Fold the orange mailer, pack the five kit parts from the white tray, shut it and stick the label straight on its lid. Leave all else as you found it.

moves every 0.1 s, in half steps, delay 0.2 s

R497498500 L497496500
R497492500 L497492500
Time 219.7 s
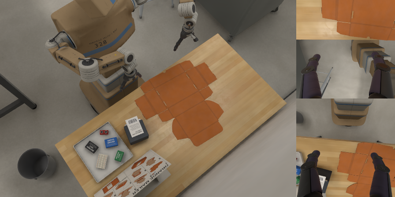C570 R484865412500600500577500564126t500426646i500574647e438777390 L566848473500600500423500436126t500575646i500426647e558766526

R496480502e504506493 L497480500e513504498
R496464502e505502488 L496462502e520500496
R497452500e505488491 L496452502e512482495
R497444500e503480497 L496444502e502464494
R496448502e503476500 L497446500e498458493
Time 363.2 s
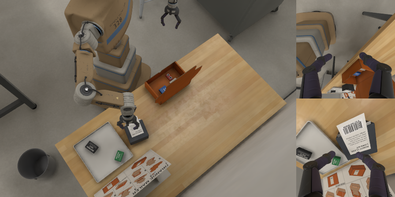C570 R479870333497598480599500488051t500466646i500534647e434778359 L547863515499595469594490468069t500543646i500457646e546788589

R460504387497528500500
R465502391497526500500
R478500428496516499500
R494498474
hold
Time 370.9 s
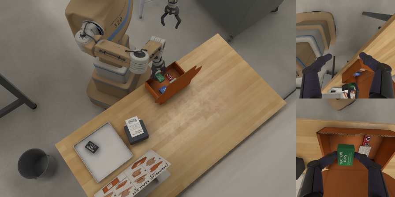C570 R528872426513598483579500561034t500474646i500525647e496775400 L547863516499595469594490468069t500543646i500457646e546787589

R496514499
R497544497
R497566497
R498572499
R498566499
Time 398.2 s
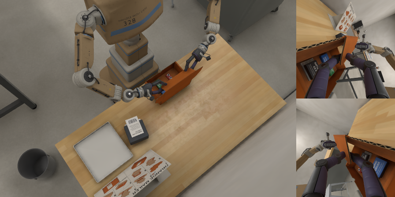C570 R534848403590523538490594467000t500493645i500507646e427796388 L567848428441523423465406499000t500506644i500493646e608806535

R491464508550514522500 L494460510534486543500
R495462503548512520500t500514494i500477487 L498460506533488541500t500488494i500524486
R497474500535508514500t500505498i500492496 L500472503522492530500t500496498i500509496
R497486500519504508500t500499500i500501500 L500484503513496516500t500501500i500499500
R497494500507502504500t500497499i500503500 L499494504505498507500t500503500i500497500
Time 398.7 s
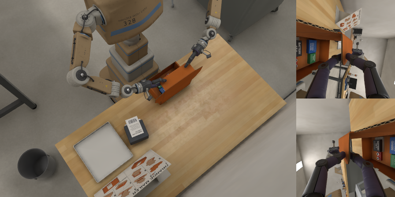C570 R533840404590523538473596504000t500493645i500507646e422792388 L566841430441524423497404473000t500507644i500493647e609803539

Rt500495500i500505500 Lt500505500i500495500
Rt500490500i500511500 L499496502t500511500i500489499
Rt500490501i500509500 Lt500510501i500491500
Rt500493501i500506500 Lt500506501i500494500
Rt500499501 Lt500501501
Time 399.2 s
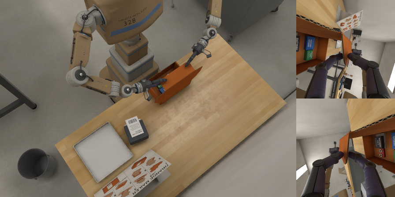C570 R533840404590524538472596507019t500482645i500517647e421792388 L566840430441523423500404471019t500518645i500483646e609803539

L497498503
Rt500501500
R494496500t500495500i500505500 L503498505t500505500i500495500
R475496483504502501500 L524496521503500503500
R453494465507502504500t500495500i500505500 L545494536505498507500t500506500i500494500
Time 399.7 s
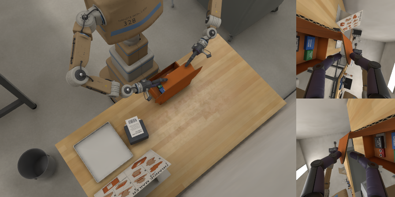C570 R532840404590524538472596507024t500479646i500520647e421792388 L567840431441523423500404471023t500521646i500480647e609803539

R446492459513502506500t500496500i500505500 L553490540509496511500t500504500i500495500
R449492459519504511500 L552490537518496516500
R463490460533506523500 L550490525532494525500
R477488459544510535500i500501500 L545488512544490535500
R484488460550510540500 L540488505551490539500
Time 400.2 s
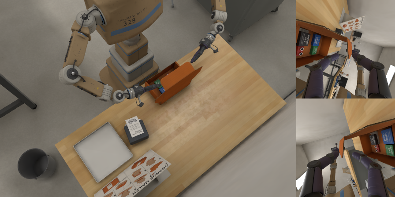C570 R520839393589526538463590524035t500474646i500525647e412789389 L580839439441527424514411457034t500526646i500475647e611799547

R486488464553510540500 L539488504553490540500
R495490469553510540500 L531490498553490540500
R504496477550510540500 L521494491551490539500
R513500485550510540500 L512500484552490537500
R519504490551512541500 L505504478554490538500
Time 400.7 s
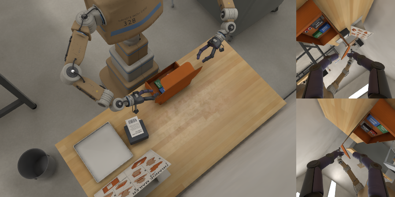C570 R518837384580538546440549564035t500474646i500526647e417786388 L589837439435538434547451426035t500526646i500474647e611794539

R521506491550510540500 L502506476552490537500
R519504493547510538500 L501506477549490535500
R513502498530506523500 L499502489530494520500
L497498497510498506500
L496496505
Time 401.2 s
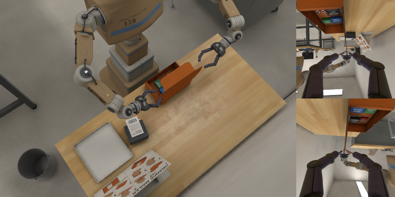C570 R523839381571542557439497579035t500474646i500526647e433787388 L591839433427542446561503421035t500526646i500474647e607791520

hold
hold
hold
L496498502
L495498503
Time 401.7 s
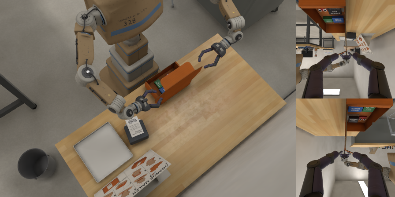C570 R523839381571542557439497579035t500474646i500526647e433787388 L591839433427542446561503421035t500526646i500474647e607790519

hold
hold
hold
R500518503t500505500i500495500 L496518499t500495500i500505500
R503542505499502502500 L494540498
R503552505t500505500i500495500 L493552496i500505500
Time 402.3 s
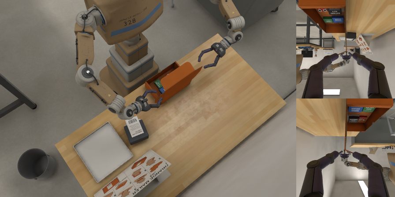C570 R523841381571542557439497579034t500475646i500525647e434788388 L590841433427543446561503421033t500525646i500475647e607791519

R503550508500502500500t500503499i500497499 L494548495i500504499
R508542509t500510497i500487496 L488542492500502500500t500491497i500513495
R509534511500502500500t500503499i500497499 L485536490t500498499i500503499
R508520509t500509497i500487496 L490520494t500491497i500513496
Rt500498502i500502502 Lt500501502i500498503
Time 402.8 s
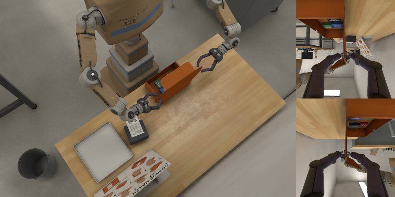C570 R525853383571542556439497580015t500484645i500516645e438796389 L589853431426542447560504420016t500517645i500485644e602798511

Rt500504499i500493498 Lt500497500i500505499
Rt500499502i500502503 Lt500493498i500510496
R497496503t500502501i500499502 Lt500483493i500523489
Rt500501501i500500502 Lt500483492i500523488
Rt500503501i500497501 Lt500485493i500521489
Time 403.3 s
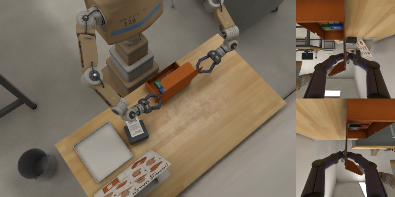C570 R526855383572542555440497580008t500487645i500511645e438797389 L588855430427542447560503420002t500511643i500492643e602798511

Rt500504500i500495500
Rt500504500i500495500
Rt500505500i500495500 Lt500485493i500521489
Rt500503499i500495498
Rt500510495i500484492
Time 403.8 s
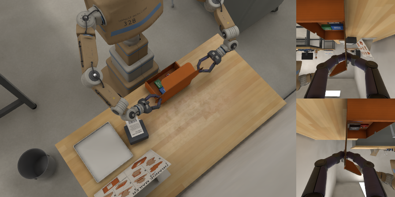C570 R526855383572542555440497580000t500491646i500508647e438797389 L588855430427542447560503420000t500508643i500494643e602798511

Rt500517490i500473484 Li500522488
Rt500520488i500471481
Rt500520489i500471482
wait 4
R497494503 L496496505
hold
hold
hold
R495498509500520500500 L488500508500480500500
R491498513499540502500 L483500514500460500500
R489494522499548502500e404506502 L483498520501452498500e525550630
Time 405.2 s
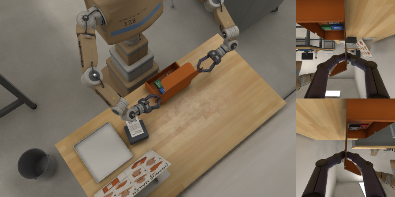C570 R526855383575542551445497583000t500493645i500506646e434797389 L588855430430542443565504424000t500508644i500495643e604800517

R492496519500548500500 L485498514501452498500e508538607
R496496517500550500500 L484498510501450498500e498536585
R496496520500548500500 L481498510500452500500t500483492
R496496526500548500500 L477496512500450500500
R499496528500548500500 L472496511498450499500
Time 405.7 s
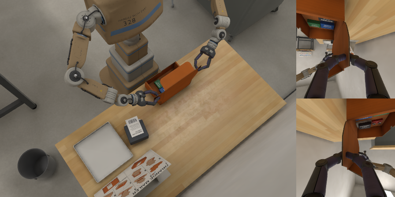C570 R524855386588544518482497598000t500492646i500505645e412799391 L586855432458545421589503455000t500509644i500495643e607810545

R502496531500548500500 L468496507498452499500
R507496535498548499500 L463496503497452500500
R511496539497542497500 L457496500496458499500t500482490
R513500543494534495500i500474484e543556511 L455498501493464496500
R512504544489524491500 L453504502488476495500
